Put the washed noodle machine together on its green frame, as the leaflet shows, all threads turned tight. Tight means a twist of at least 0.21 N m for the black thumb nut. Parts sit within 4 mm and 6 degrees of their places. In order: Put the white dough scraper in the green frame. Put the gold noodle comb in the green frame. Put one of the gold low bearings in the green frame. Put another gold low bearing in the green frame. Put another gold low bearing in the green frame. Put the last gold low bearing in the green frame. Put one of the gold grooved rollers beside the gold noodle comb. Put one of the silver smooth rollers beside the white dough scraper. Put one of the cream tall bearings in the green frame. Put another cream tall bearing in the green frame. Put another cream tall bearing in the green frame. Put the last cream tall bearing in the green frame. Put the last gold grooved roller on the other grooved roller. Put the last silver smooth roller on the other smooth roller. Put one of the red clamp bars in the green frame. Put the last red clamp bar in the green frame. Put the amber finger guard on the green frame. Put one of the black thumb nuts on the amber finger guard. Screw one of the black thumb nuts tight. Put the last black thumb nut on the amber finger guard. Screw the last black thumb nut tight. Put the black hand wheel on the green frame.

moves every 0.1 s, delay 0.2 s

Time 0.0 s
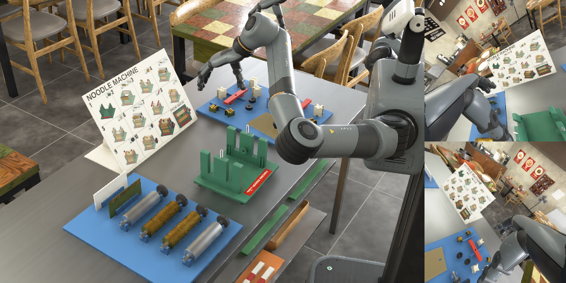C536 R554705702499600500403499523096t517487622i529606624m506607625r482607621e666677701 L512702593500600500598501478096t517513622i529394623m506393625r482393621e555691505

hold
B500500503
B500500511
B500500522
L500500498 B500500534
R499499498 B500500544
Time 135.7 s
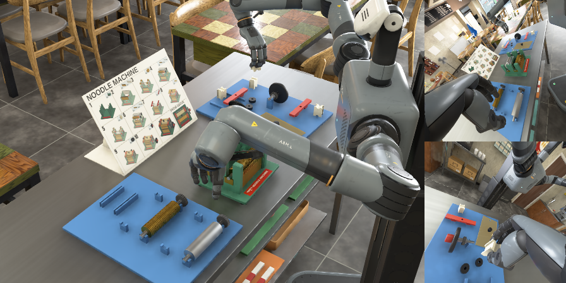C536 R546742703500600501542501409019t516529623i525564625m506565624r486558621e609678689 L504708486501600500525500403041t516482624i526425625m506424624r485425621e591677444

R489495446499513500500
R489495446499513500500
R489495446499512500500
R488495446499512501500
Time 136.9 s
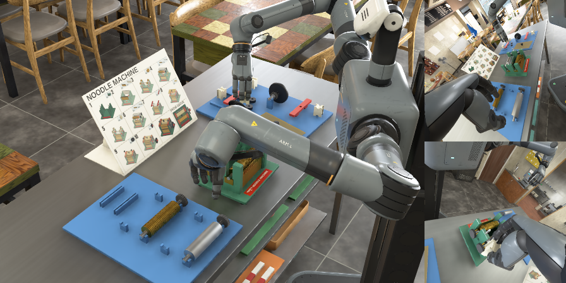C536 R531735632500600501488501401019t516529623i525564625m506565624r486558621e612675689 L504708486500600500525500403041t516482624i526425625m506424624r485425621e591677444

R489495446499513501500e473489492
R489495446499512501500e469487489
R489495446499512501500e467486486
R488495446499512501500e465484481
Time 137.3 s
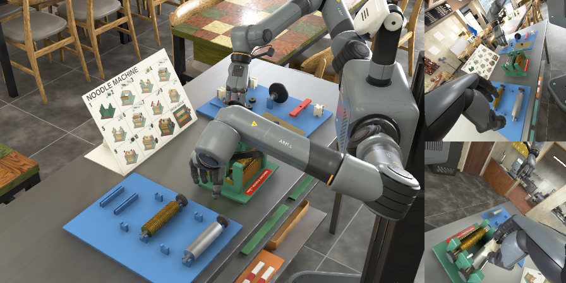C536 R525733609500600501470501405019t516529623i525564625m506565624r486558621e601670686 L504708486500600500525500403041t516482624i526425625m506424624r485425621e591677444

R488497446499512501500e463482476
R489506448499512501500e462483472
R490517454499511501500e463487471
R494529469499507501500t503513497i499492498m500496499e470498478
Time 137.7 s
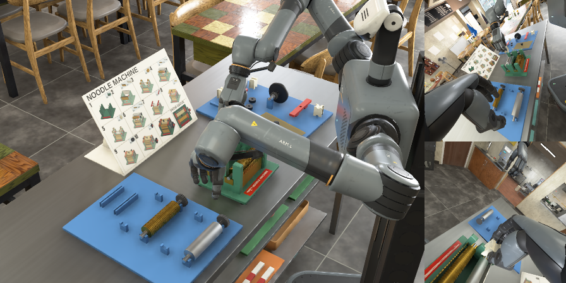C536 R520731585500600501453500412019t516529623i525564625m506565624r486558621e586663678 L504708486500600500525500403041t516482624i526425625m506424624r485425621e591677444

R497537485499503501500e477509488
R500534496e484514496
R501526500e489513500
R501515500499500500500e494508501
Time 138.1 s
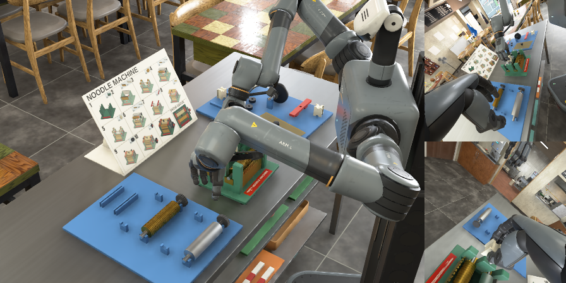C536 R518744574499600501446500416019t517530623i525564625m506565625r486558621e572661668 L504708485500600500525500403041t516482624i526425625m506424624r485425621e591677444

hold
R500501500
hold
hold
